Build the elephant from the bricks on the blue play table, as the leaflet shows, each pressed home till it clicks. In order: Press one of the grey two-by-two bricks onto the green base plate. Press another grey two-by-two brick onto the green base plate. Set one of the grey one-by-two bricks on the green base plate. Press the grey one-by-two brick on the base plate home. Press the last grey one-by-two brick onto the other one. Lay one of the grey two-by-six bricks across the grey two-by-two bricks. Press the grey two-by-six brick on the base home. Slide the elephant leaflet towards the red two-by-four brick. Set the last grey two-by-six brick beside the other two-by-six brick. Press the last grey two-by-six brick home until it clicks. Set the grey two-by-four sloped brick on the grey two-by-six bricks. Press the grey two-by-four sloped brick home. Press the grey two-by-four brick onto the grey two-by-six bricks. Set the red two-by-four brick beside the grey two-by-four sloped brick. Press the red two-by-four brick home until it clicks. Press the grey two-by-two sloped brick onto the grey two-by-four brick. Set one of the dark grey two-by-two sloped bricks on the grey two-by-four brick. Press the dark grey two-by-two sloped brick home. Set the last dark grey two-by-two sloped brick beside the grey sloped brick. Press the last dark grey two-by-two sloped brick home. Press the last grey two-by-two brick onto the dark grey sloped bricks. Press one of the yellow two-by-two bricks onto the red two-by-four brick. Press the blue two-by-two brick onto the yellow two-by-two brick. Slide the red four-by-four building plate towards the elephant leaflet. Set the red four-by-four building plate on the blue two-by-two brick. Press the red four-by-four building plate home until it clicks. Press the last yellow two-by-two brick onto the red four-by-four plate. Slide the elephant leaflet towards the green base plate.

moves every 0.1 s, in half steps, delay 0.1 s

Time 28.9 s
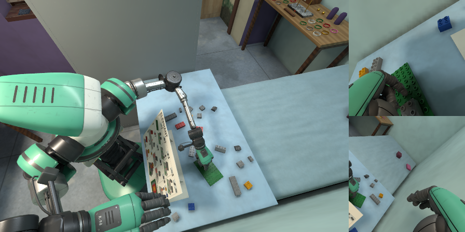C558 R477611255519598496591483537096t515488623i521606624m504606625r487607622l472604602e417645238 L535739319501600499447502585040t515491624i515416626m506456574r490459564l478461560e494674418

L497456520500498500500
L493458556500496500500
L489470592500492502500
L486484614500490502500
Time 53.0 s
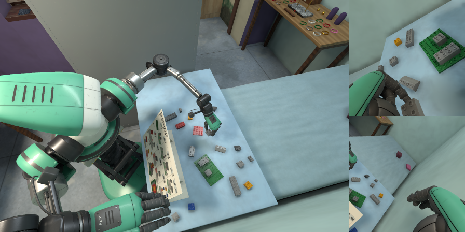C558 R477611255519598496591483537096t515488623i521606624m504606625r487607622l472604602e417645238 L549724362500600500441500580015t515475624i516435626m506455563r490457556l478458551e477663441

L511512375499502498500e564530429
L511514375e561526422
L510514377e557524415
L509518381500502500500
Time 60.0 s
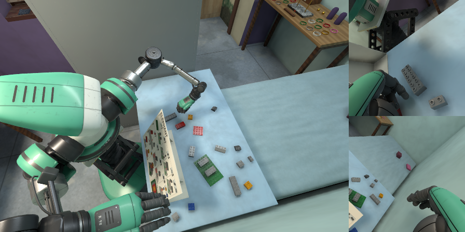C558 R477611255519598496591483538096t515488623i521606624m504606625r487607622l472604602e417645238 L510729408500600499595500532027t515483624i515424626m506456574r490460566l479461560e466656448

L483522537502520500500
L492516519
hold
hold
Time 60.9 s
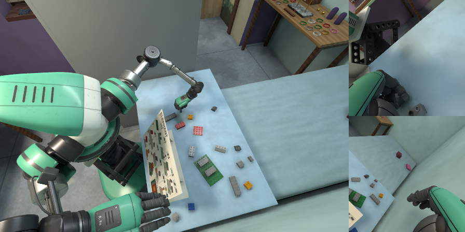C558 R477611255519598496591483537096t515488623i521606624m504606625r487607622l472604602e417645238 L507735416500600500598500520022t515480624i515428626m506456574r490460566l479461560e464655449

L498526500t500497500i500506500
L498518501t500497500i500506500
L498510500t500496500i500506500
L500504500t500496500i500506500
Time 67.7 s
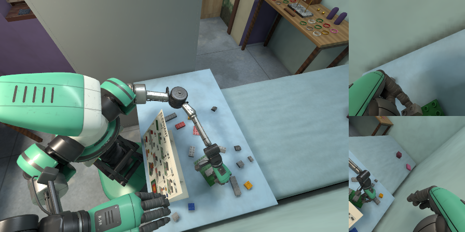C558 R477611255519598496591483537096t515488623i521606624m504606625r487607622l472604602e417645238 L555738295502600496441505581004t515470624i516445626m506455563r490457556l478458551e501677390

L500498500
L500498500496500499500
L500500502493500496500
L499502504
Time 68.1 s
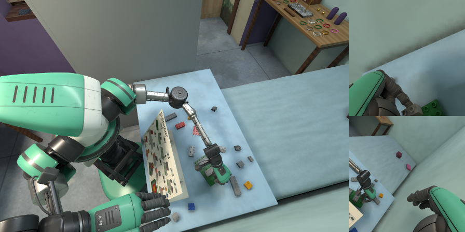C558 R477611255519598496591483537096t515488623i521606624m504606625r487607622l472604602e417645238 L555738295502600495441505581004t515470624i516445626m506455563r490457556l478458551e501677391

L500506502
L500508500
hold
L498508500
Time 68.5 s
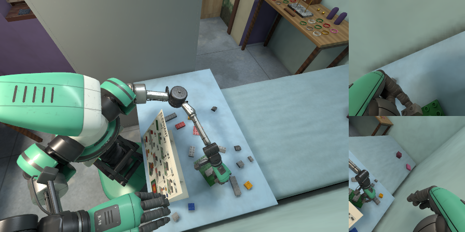C558 R477611255519598496591483537096t515488623i521606624m504606625r487607622l472604602e417645238 L555738295504600492441508580004t515470624i516445626m506455563r490457556l478458551e501678392

hold
hold
L500504500t504481494i503519492
L500500500
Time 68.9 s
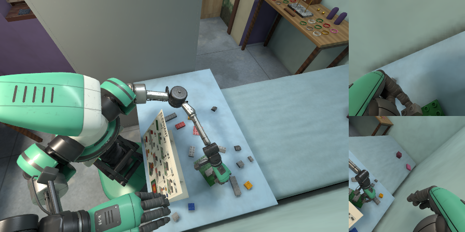C558 R477611255519598496591483538096t515488623i521606624m504606625r487607622l472604602e417645238 L555738295504600492441508580004t515469624i516445626m506455563r490457556l478458551e501678392

L500496500
L500492500t505482494i496521490
hold
Lt509483495i496521490
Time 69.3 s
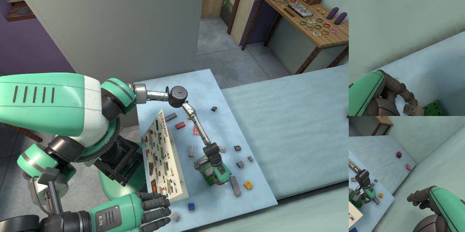C558 R477611255519598496591483537096t515488623i521606624m504606625r487607622l472604602e417645238 L555738295504600493441508580002t513468624i526447626m506455563r490457556l478458551e501678392

L498498500t509481494i501520491
Lt506480494i503518493
Lt501480494
L500500500502504500500
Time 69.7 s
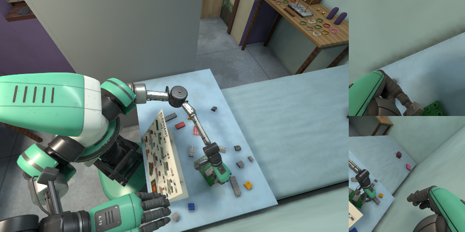C558 R477611255519598496591483537096t515488623i521606624m504606625r487607622l472604602e417645238 L555737295504600493441508580004t521470624i516445626m506455563r490457556l478458551e501677392

L500500500504508501500
L499500498506510501500t498482494
L499500498506510501500
L498500500506510501500t498483494
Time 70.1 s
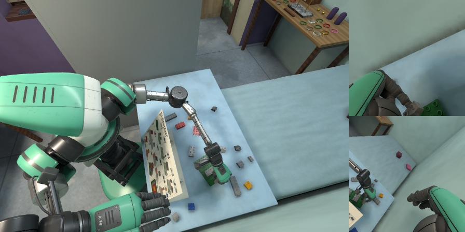C558 R477611255519598496591483537096t515488623i521606624m504606625r487607622l472604602e417645238 L555737295503600495445506583004t520469624i516444626m506455563r490457556l478458551e501677391

L498500500506510501500
hold
Lt499483494i504520491
hold
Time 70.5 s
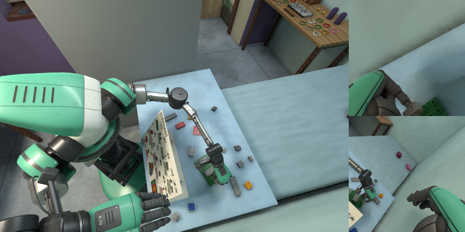C558 R477611255519598496591483537096t515488623i521606624m504606625r487607622l472604602e417645238 L555737295502600499450502587004t518469624i516444626m506455563r490457556l478458551e501677389

hold
L500496500
L500494500
L500494500
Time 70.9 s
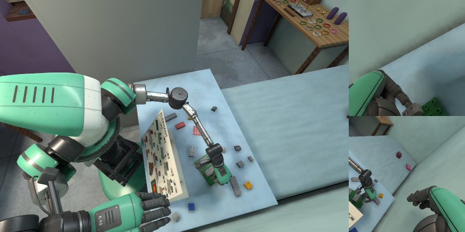C558 R477611255519598496591483537096t515488623i521606624m504606625r487607622l472604602e417645238 L555737295502600499450502587005t517470624i516445626m506455563r490457556l478458551e501677389

hold
hold
hold
L500500502503502497500
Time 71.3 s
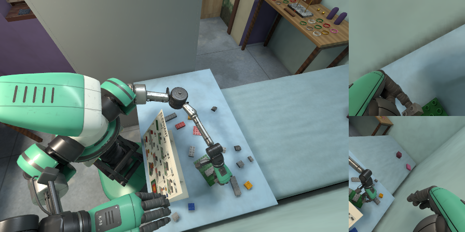C558 R477611255519598496591483537096t515488623i521606624m504606625r487607622l472604602e417645238 L555736295502600498450502586005t517470624i516446626m506455563r490457556l478458551e501677389

L498502501503502495500t500481494i503519492e500492500
L498504501e500494500
L500504500e500498500
L500508500t505481494
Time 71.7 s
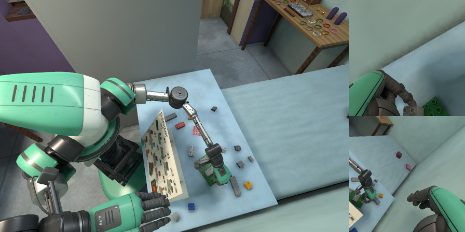C558 R477611255519598496591483537096t515488623i521606624m504606625r487607622l472604602e417645238 L555737295504600500451502587003t512469624i524447626m506455563r490457556l478458551e501676389

L500506500t508481494i495518492
L500504500t510481494i495518491
L498506501
Lt510481494i501519492
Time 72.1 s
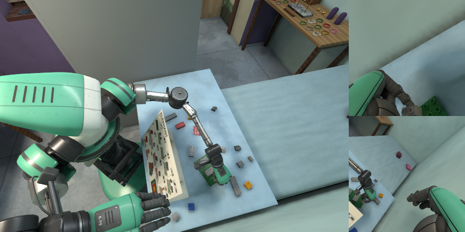C558 R477611255519598496591483537096t515488623i521606624m504606625r487607622l472604602e417645238 L555738295504600500451502587004t513470624i517445626m506455563r490457556l478458551e501676389

hold
hold
Lt502480494i499520491
hold
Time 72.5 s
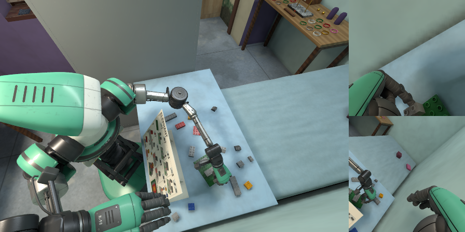C558 R477611255519598496591483538096t515488623i521606624m504606625r487607622l472604602e417645238 L555738295505600500451503587004t519470624i522446626m506455563r490457556l478458551e501676389

L500502500
L502496500i502518492
L501490502
L500488500
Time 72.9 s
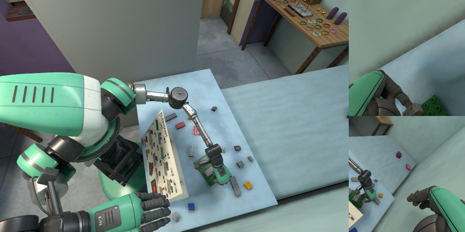C558 R477611255519598496591483537096t515488623i521606624m504606625r487607622l472604602e417645238 L555738295504600500451502587005t518470625i516445626m506455563r490457556l478458551e501676389

hold
L500496500
hold
hold
hold
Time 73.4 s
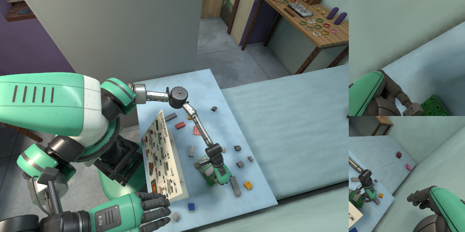C558 R477611255519598496591483537096t515488623i521606624m504606625r487607622l472604602e417645238 L555736295504600500451502587005t518470625i516445626m506455563r490457556l478458551e501676389

L498506500501500494500t501480493
L496512499502500490500
L496514499502500492500
L498508500
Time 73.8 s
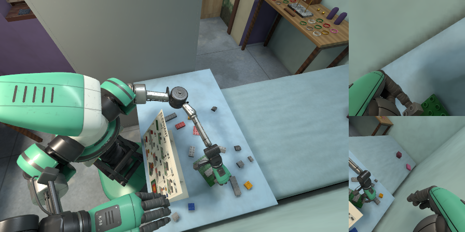C558 R477611255519598496591483537096t515488623i521606624m504606625r487607622l472604602e417645238 L555738295508600501451503587004t518470624i516445626m506455563r490457556l478458551e501676390

hold
L500506500
hold
hold
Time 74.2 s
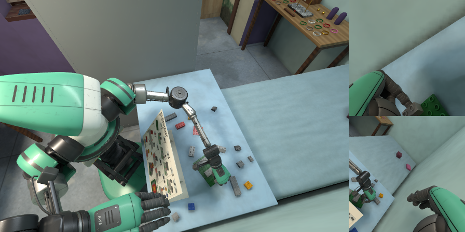C558 R477611255519598496591483538096t515488623i521606624m504606625r487607622l472604602e417645238 L555738295509600501451504587004t517470624i516445626m506455563r490457556l478458551e501676390

L500502500t500485496i502515495
L500500500t500495499i501505499
Lt500501500i500499500
L500496500t500501500
L500474500t501502500i500498500
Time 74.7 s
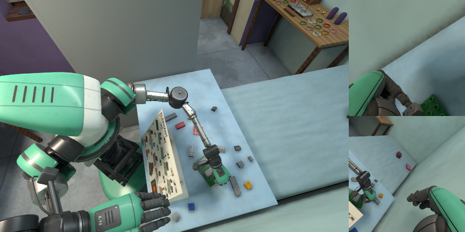C558 R477611255519598496591483537096t515488623i521606624m504606625r487607622l472604602e417645238 L555738295509600501451504587005t517470625i516444626m506455563r490457556l478458551e501676390

L502452499i500498500
L508456492499500506500t500505499i499493499m500500502r500501501l500501501
L510480484499500514500t498505500i499490499r500501502l500500503
L510500482499500514500t498502500i499492499m500501507r500502506l500501504
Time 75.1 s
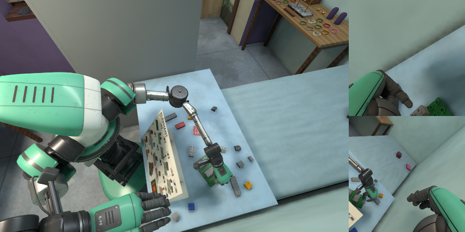C558 R477611255519598496591483537096t515488623i521606624m504606625r487607622l472604602e417645238 L555732294508600501451503587010t518473624i516441626m506455563r490457556l478458551e502674389

L508506485498500510500t498499500m500501504r500501504l501502506
L504512493499500504500t499497500m500501507r500501507l501502503
L500514498m500500505r500501505l500501502
L500518502m500500505l500500502
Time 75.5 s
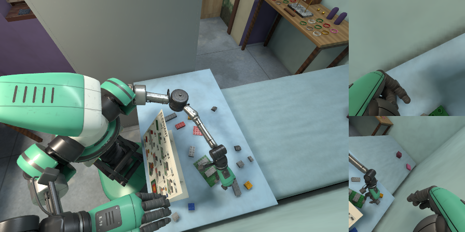C558 R477611255519598496591483537096t515488623i521606624m504606625r487607622l472604602e417645238 L557732291500600500451500587015t516475624i515433625m506456568r490459561l478460556e502675384

L500520502
L500516500r500500501
L500514500e501498496
Lt500499500l501501501
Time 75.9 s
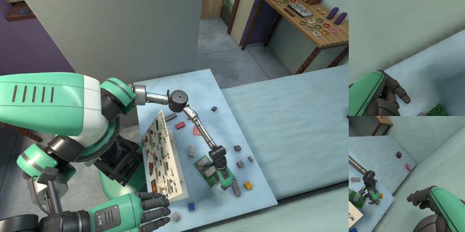C558 R477611255519598496591483538096t515488623i521606624m504606625r487607622l472604602e417645238 L557735291500600500451500587014t515474624i515433625m507457574r490460566l478460559e501676383

L500510502t500498500
L500496502
L500482500t500498500
L502472500
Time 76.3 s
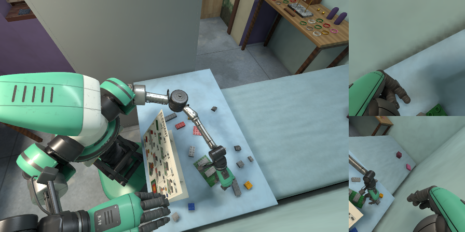C558 R477611255519598496591483537096t515488623i521606624m504606625r487607622l472604602e417645238 L556735291500600500451500587013t515473624i515433625m507457574r490460566l479461560e502675383

L499470504
L488484518t500501500
L481496528
L486502525
